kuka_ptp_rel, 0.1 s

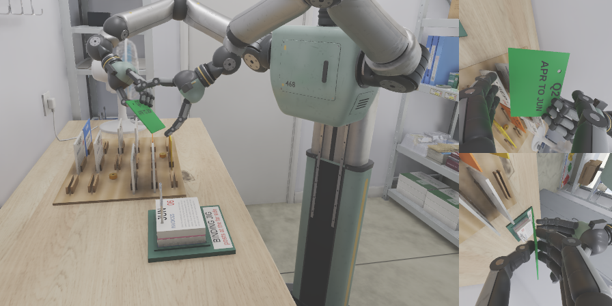R joints -34 122 19 94 -28 72 17, 500 -305 254, -13 79 -60, -60 42 68, 0, tips 0 -8 145, 23 8 147, 0 8 146, -23 7 147. L joints 122 -4 -105 111 -50 -30 -26, 504 -225 250, 63 -51 -58, 31 -52 79, 126, tips 0 73 145, 23 -71 147, 0 -71 147, -23 -71 147. Torso joints 774. Base. Camera 1026 614 485, -65 -68 -34, -73 68 3

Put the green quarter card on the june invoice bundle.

L: PTP_REL {A1 -0.17, A2 -0.26, A3 0.09, A4 -1.88, A5 0.34, A6 2.54, A7 -1.88}
L: GRIP(121.6)
L: SET_thumb({thumb_x 0.0, thumb_y -3.9, thumb_z -0.1})
L: SET_index({index_x 0.0, index_y 2.9, index_z -0.1})
L: SET_middle({middle_x 0.0, middle_y 2.9, middle_z -0.1})
L: SET_ring({ring_x 0.0, ring_y 2.9, ring_z 0.0})
